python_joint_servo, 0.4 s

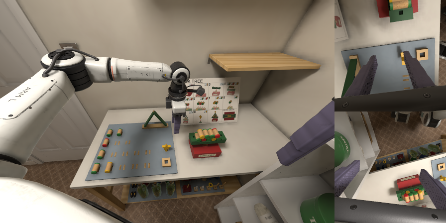R joints 136 51 -96 118 -50 102 -110, 310 -200 384, 0 0 -100, 0 100 0, 128. L joints 99 27 -102 88 -82 82 -6, 502 117 164, 1 0 -100, -91 -42 0, 57. Torso joints 371. Base. Head 20 41. Camera 149 29 568, 71 26 -66, 35 -94 0
right.servo_j([2.374, 0.887, -1.670, 2.063, -0.868, 1.785, -1.913])
right.gripper.move(0.128)
left.servo_j([1.731, 0.473, -1.775, 1.534, -1.427, 1.439, -0.099])
left.gripper.move(0.057)
torso.move(0.371)
base.move(0.000, 0.000, 0.000)
head.move(0.354, 0.714)

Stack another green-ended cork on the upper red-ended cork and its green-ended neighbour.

right.servo_j([2.372, 0.887, -1.672, 2.067, -0.871, 1.782, -1.911])
left.servo_j([1.715, 0.740, -1.829, 1.666, -1.479, 1.402, -0.233])
torso.move(0.372)
